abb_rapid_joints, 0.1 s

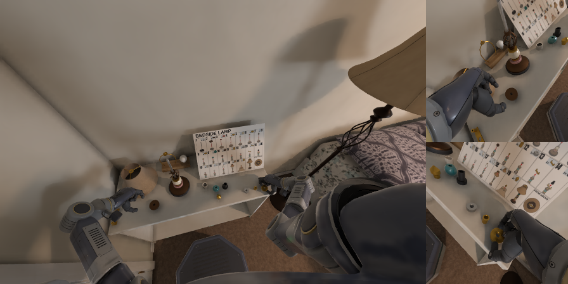R joints 53 15 5 52 40 -76 -85, 354 -386 3, -9 26 -96, 94 34 0, 20, tips 16 22 107, 17 69 108, 7 44 70, -10 40 62, -21 39 56. L joints -3 -1 39 96 38 -85 -57, 383 271 142, -8 -19 -98, -91 42 0, 26, tips 15 -18 124, 15 -76 126, 6 -44 74, -10 -40 66, -21 -39 60. Torso joints 715. Base. Camera 107 -18 831, 62 -15 -77, -23 -97 0
T_ROB_R: MoveAbsJ [52.6,14.8,5.0,51.8,39.6,-76.4,-85.1], vmax, fine, tool0;
T_ROB_R: g_MoveTo 19.8;
T_ROB_R: Set_thumb [16.3,21.9,106.7];
T_ROB_R: Set_index [17.3,69.5,107.6];
T_ROB_R: Set_middle [6.6,44.0,69.7];
T_ROB_R: Set_ring [-9.6,40.0,62.1];
T_ROB_R: Set_little [-20.8,39.4,55.8];
T_ROB_L: MoveAbsJ [-3.2,-0.6,38.8,95.6,38.0,-85.1,-56.6], vmax, fine, tool0;
T_ROB_L: g_MoveTo 26.4;
T_ROB_L: Set_thumb [14.8,-18.2,124.4];
T_ROB_L: Set_index [15.1,-75.6,125.7];
T_ROB_L: Set_middle [6.4,-43.8,74.0];
T_ROB_L: Set_ring [-9.6,-40.1,65.6];
T_ROB_L: Set_little [-21.3,-39.3,59.8];
Set_torso [714.6];
Set_base [0.0,0.0,0.0];

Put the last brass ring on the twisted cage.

T_ROB_R: MoveAbsJ [52.0,12.9,4.8,59.0,39.2,-80.2,-81.0], vmax, fine, tool0;
T_ROB_R: g_MoveTo 5.4;
T_ROB_R: Set_thumb [17.3,25.8,105.4];
T_ROB_R: Set_index [18.0,64.5,106.4];
T_ROB_R: Set_middle [6.6,44.0,66.7];
T_ROB_R: Set_ring [-9.6,40.0,59.1];
T_ROB_R: Set_little [-20.8,39.4,53.8];
T_ROB_L: g_MoveTo 26.2;
T_ROB_L: Set_thumb [15.0,-17.9,124.4];
T_ROB_L: Set_index [15.1,-75.5,125.6];
T_ROB_L: Set_middle [6.5,-43.6,73.3];
T_ROB_L: Set_ring [-9.6,-40.1,65.2];
T_ROB_L: Set_little [-21.1,-39.3,59.9];
Set_base [0.2,-0.1,0.0];
